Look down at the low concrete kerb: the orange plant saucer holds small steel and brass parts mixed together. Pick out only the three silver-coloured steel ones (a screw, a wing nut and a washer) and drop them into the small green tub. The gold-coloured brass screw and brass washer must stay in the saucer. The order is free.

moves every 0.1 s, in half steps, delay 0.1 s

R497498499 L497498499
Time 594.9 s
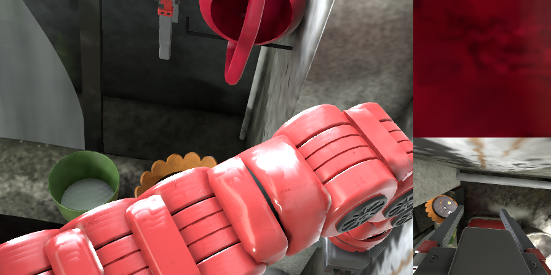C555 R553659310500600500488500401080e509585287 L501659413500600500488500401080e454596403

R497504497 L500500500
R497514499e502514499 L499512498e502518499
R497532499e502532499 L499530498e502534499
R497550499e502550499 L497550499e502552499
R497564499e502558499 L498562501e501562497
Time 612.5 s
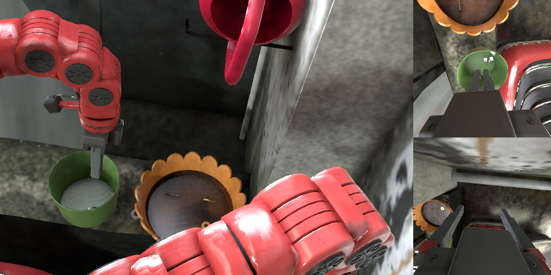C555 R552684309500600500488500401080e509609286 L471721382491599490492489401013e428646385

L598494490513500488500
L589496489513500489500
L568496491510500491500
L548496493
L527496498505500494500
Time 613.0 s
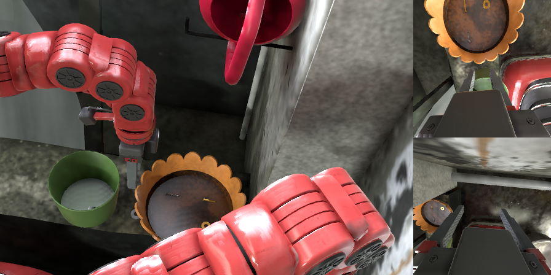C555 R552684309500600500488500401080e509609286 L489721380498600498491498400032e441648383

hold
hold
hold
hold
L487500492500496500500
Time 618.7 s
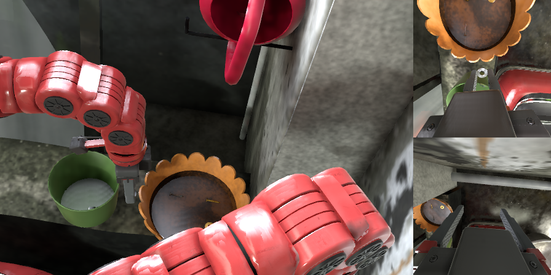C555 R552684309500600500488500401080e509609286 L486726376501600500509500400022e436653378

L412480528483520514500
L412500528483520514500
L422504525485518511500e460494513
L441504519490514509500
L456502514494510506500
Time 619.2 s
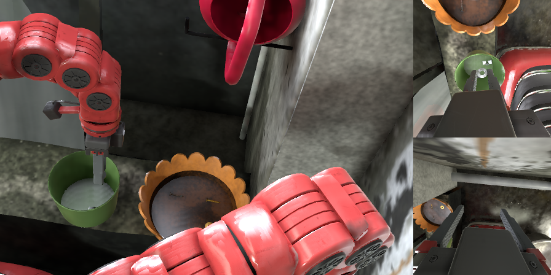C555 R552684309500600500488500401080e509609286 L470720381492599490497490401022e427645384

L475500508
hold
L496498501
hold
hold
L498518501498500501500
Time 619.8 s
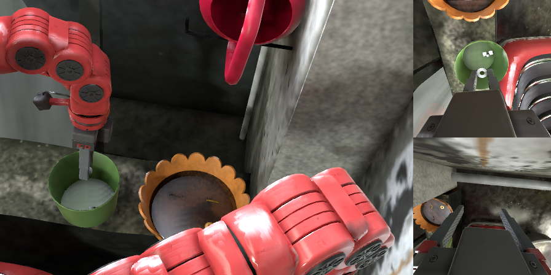C555 R552684309500600500488500401080e509609286 L464721383489599487493487401022e424645385

L499538503
L497564505
L496580508
L496582508502502499500
L494574506
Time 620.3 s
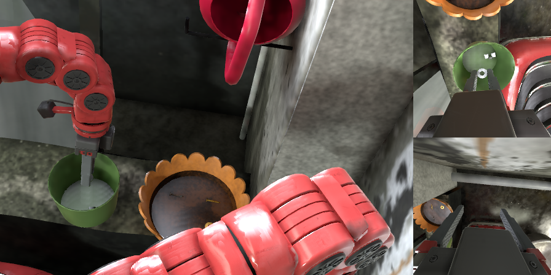C555 R552684309500600500488500401080e509609286 L465730384488598486493485401021e426650384

L495556506
L495540504502500499511
L497522503
L498508501502500499500
hold
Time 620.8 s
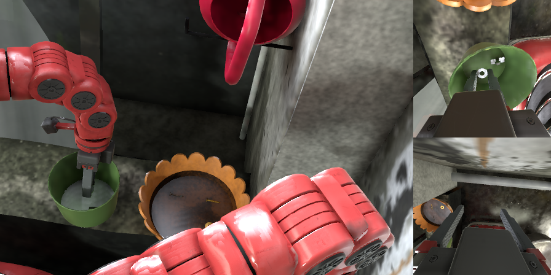C555 R552684309500600500488500401080e509609286 L463742385488598486492485401028e428656383

hold
L500498500
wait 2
L501478497
L501454497
L503422495
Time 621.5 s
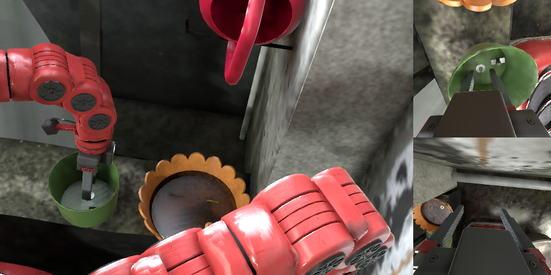C555 R552684309500600500488500401080e509609286 L464742385488598487492486401032e427656383

L506400494501500497500
L524392488501500497500
L548400487503500497500
L579434485505500496500e560482510
L608470489508500493500e585494511
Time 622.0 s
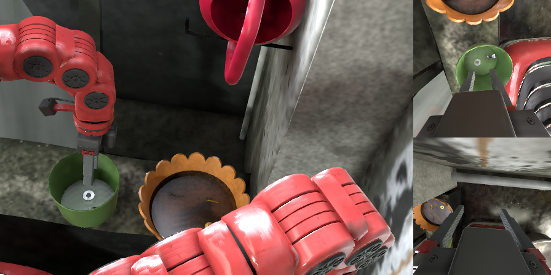C555 R552684309500600500488500401080e509609286 L467723383490599489492488401032e426647384

L621508497512500490500e596506505
L622534507513500488500e596518497
L612554523513498488500
L606568529513500488500
L595576527510500491500
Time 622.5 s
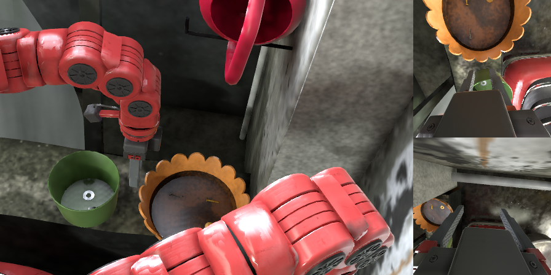C555 R552684309500600500488500401080e509609287 L491725384496600496492495400032e445649385

L585578517508500491500
L564572505
L548564499
L529550497
L513538500
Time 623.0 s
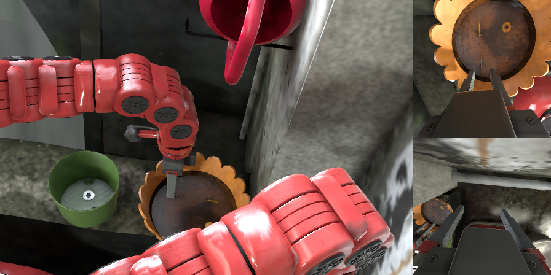C555 R552684309500600500488500401080e509609286 L508741387499600499492499400032e462656379

L503522501
L503508501
hold
hold
L500506500
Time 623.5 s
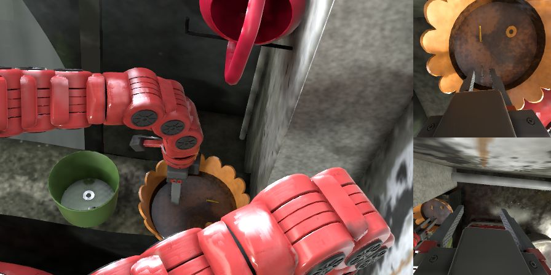C555 R552684309500600500488500401080e509609286 L509747387500600500492500400032e464659377

L500512500501500502500
L500514500
L498508501
hold
hold
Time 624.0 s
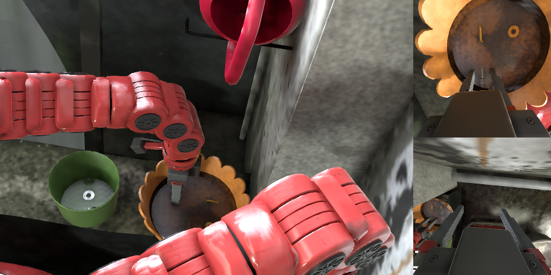C555 R552684309500600500488500401080e509609286 L509749387499600500492500400032e466659376

L499498498502500499468
hold
hold
hold
hold
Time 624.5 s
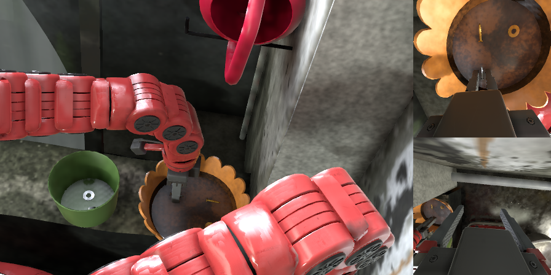C555 R552684309500600500488500401080e509609286 L509749387500600501492501400007e466660376

hold
L500494500
L496476501
L490454501
L470428503
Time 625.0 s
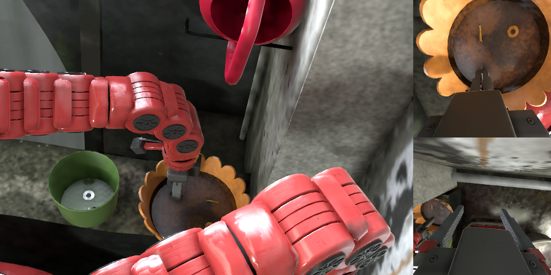C555 R552684309500600500488500401080e509609286 L509747387500600501492501400002e465659376

L447410504498500501500
L422404493495500504500
L408406481492500507500
L394418469487500511500
L384430465483500514500e417460522
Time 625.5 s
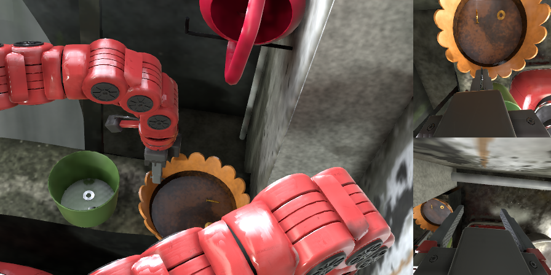C555 R552684309500600500488500401080e509609286 L497729386500600500492500400002e450652383

L379452476483500514500
L377472489486500515500
L386490498487500512500
L404496503488500510500e435502493
L428500506492500507500e451508490
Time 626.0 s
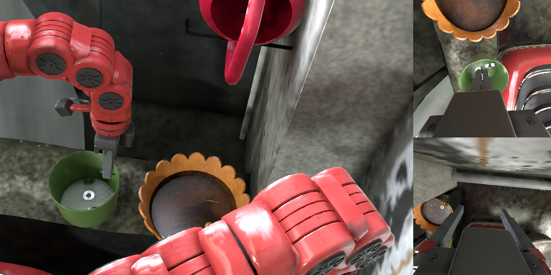C555 R552684309500600500488500401080e509609286 L473721382491599491492490401002e432645386

L449500506495500506500
L470500503
hold
hold
hold
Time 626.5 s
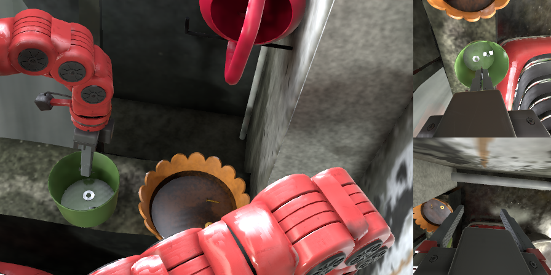C555 R552684309500600500488500401080e509609286 L465722383488599488492487401002e425646384

hold
L497516499
L497536497
L496562495499500498500
L496578495499500498500
L494580495
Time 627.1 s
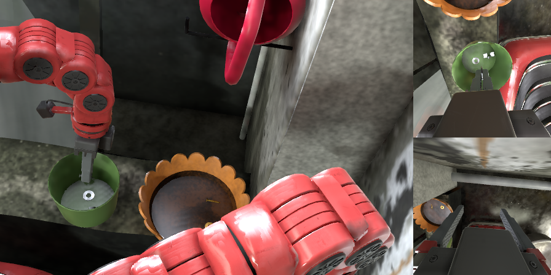C555 R552684309500600500488500401080e509609286 L464729383488598487493486401002e425648384

L492572496
L495554497
L495538497502500499529
L497520499
hold
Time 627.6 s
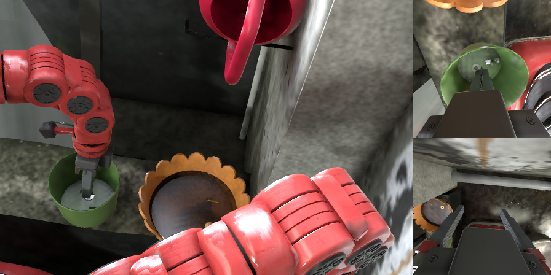C555 R552684309500600500488500401080e509609286 L463742382488598487492486401011e426656381

hold
hold
hold
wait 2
L500480500
L503458501499500498500
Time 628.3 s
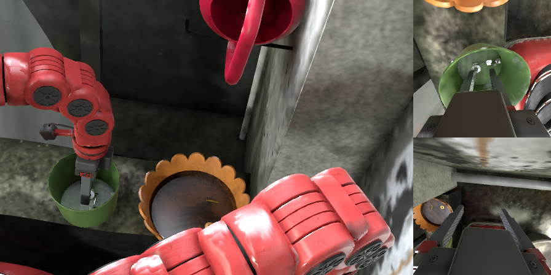C555 R552684309500600500488500401080e509609286 L463742382488598487492486401031e426656381

L505430503
L508408506499500498540
L518394505500500500540
L534392502500500500540
L547404497499500503540e546464527
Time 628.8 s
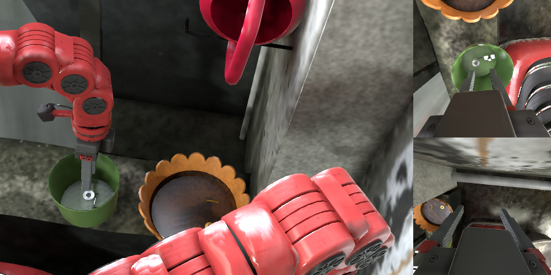C555 R552684309500600500488500401080e509609286 L466726382490599488492487401040e425649383

L559418494499500503533e561462533
L562434491e567466531
L556448491e561470527
L544462492e548476520
L532474494e534480514
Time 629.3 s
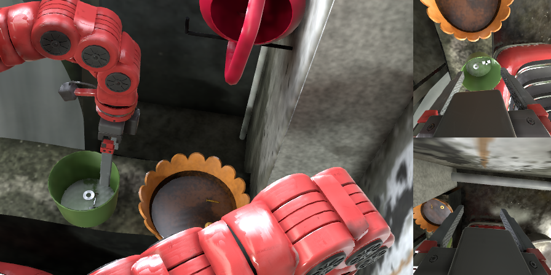C555 R552684309500600500488500401080e509609286 L477711381489599487492486401080e435642389

L517484495e519486508
hold
hold
hold
hold
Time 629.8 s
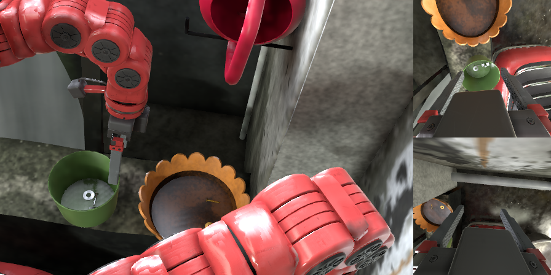C555 R552684309500600500488500401080e509609286 L480709381489598487492486401080e439639391

hold
hold
hold
hold
hold
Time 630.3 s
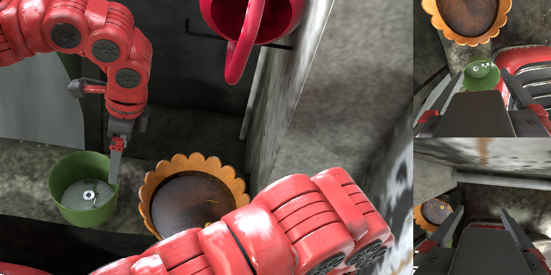C555 R552684309500600500488500401080e509609286 L481709381489598487492486401080e439639391

done
